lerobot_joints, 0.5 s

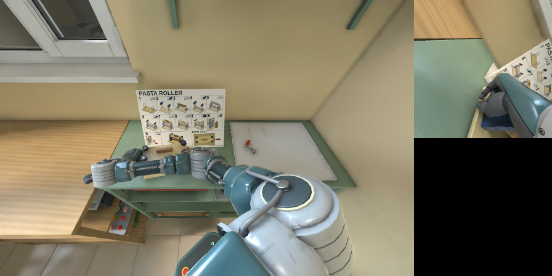R joints 47 9 -66 85 -1 -108 72, 571 -10 27, -2 -32 -95, 91 -41 12, 0, tips 15 37 125, 16 57 126, 6 43 74, -10 40 66, -20 40 60. Torso joints 722. Base. Head -39 50. Camera 120 -45 619, 49 -41 -77, -63 -78 1
{"j1.pos": 47.1, "j2.pos": 9.0, "j3.pos": -66.5, "j4.pos": 84.9, "j5.pos": -1.1, "j6.pos": -107.7, "j7.pos": 72.1, "grip.pos": 0, "thumb_x.pos": 15.3, "thumb_y.pos": 37.2, "thumb_z.pos": 124.7, "index_x.pos": 15.9, "index_y.pos": 56.8, "index_z.pos": 125.7, "middle_x.pos": 6.3, "middle_y.pos": 43.4, "middle_z.pos": 74.4, "ring_x.pos": -9.9, "ring_y.pos": 40.2, "ring_z.pos": 66.5, "little_x.pos": -20.0, "little_y.pos": 39.6, "little_z.pos": 60.1, "t1.pos": 722.1, "forward.pos": 0.0, "left.pos": 0.0, "turn_left.pos": 0.0, "pan.pos": -39.0, "tilt.pos": 50.1}

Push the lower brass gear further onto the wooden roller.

{"j1.pos": 44.1, "j2.pos": 13.3, "j3.pos": -65.9, "j4.pos": 91.9, "j5.pos": -2.2, "j6.pos": -109.3, "j7.pos": 74.2, "grip.pos": 0, "thumb_x.pos": 15.4, "thumb_y.pos": 37.7, "thumb_z.pos": 124.3, "index_x.pos": 15.7, "index_y.pos": 56.7, "index_z.pos": 125.7, "middle_x.pos": 6.2, "middle_y.pos": 43.4, "middle_z.pos": 73.8, "ring_x.pos": -10.1, "ring_y.pos": 40.4, "ring_z.pos": 65.9, "little_x.pos": -20.8, "little_y.pos": 39.1, "little_z.pos": 60.3, "t1.pos": 722.2, "forward.pos": -0.6, "left.pos": -0.3, "turn_left.pos": -0.2, "pan.pos": -38.9, "tilt.pos": 50.1}
